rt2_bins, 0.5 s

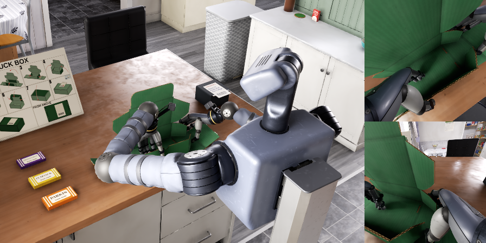R 603 -99 977, -1 64 -77, 100 3 1, 70, tips -8 11 116, 20 98 123, 3 94 125, -12 91 122, -28 94 108. L 539 63 985, -46 -16 -88, -89 4 46, 71, tips 19 -18 124, 21 -104 125, 3 -103 126, -13 -105 122, -28 -104 102. Base. Camera -671 803 2129, 67 -47 -57, -54 -84 6

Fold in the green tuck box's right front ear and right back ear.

0 127 158 126 106 129 128 107 128 126 126 128 129 128 128 122 128 128 128 128 128 128 128 128 128 128 128 128 128 54 128 128 128 128 128 128 128 128 128 128 128 128 128 128 128 128 128 128
